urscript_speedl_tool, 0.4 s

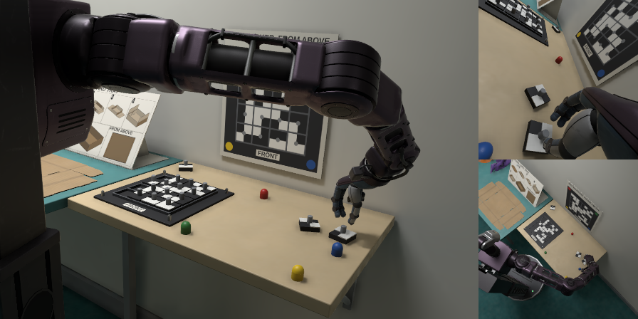R 250 350 804, 0 100 0, -37 0 93, 24, tips 12 21 104, 20 57 105, 5 57 105, -8 34 55, -18 33 50. Base. Camera 404, 2 28 96, 100 -6 0

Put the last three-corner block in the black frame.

speedl(in_tool([-0.002, -0.002, 0.002, -0.01, -0.01, 0.00]), a=5)
rq_move(180)
set_thumb([0.000, 0.000, 0.000])
set_index([0.000, 0.000, 0.000])
set_middle([0.000, 0.000, 0.000])
set_ring([0.000, 0.000, 0.000])
set_little([0.000, 0.000, 0.000])
set_base([0.000, 0.000, 0.000])
